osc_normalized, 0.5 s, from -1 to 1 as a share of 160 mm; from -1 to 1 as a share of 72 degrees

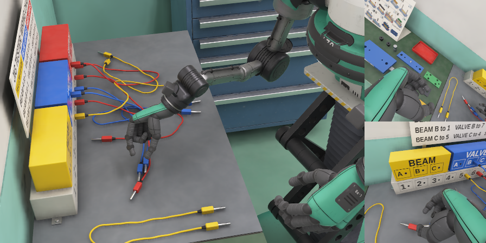R 539 -141 94, 40 44 -81, 68 -73 -6, 14, tips 15 26 124, 15 67 125, 6 44 74, -10 41 66, -21 39 59. L 422 304 318, 14 -81 -57, -81 -42 40, 25, tips 15 -26 124, 21 -67 126, 4 -67 125, -12 -68 122, -27 -69 109. Base. Camera 804 769 939, -30 -72 -62, -91 41 -3

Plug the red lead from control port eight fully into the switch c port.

[0.053, 0.075, -0.258, -0.026, -0.003, 0.040, 0.71, 0.000, 0.000, 0.000, 0.000, 0.000, 0.000, 0.000, 0.000, 0.000, 0.000, 0.000, 0.000, 0.000, 0.000, 0.000, 0.000, 0.000, 0.000, 0.000, 0.000, 0.000, 0.47, 0.000, 0.000, 0.000, 0.000, 0.000, 0.000, 0.000, 0.000, 0.000, 0.000, 0.000, 0.000, 0.000, 0.000, 0.000, 0.000, 0.000, 0.000]
